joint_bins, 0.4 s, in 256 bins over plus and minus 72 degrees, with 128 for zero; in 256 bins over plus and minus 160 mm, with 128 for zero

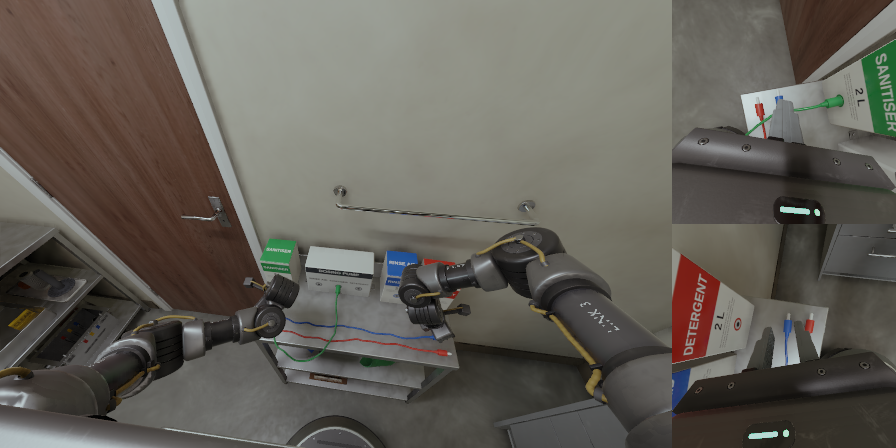R joints 72 12 -129 86 -77 -32 67, 466 -293 127, 19 -51 -84, -94 -34 0, 29. L joints 29 25 -74 89 56 -103 -107, 482 289 129, 22 49 -84, 91 -41 0, 0. Torso joints 899. Base. Camera 131 9 878, 71 8 -70, 11 -99 0

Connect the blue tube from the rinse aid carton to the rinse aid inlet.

121 127 130 107 134 136 123 151 121 117 148 108 127 139 126 137 128 128 128 128
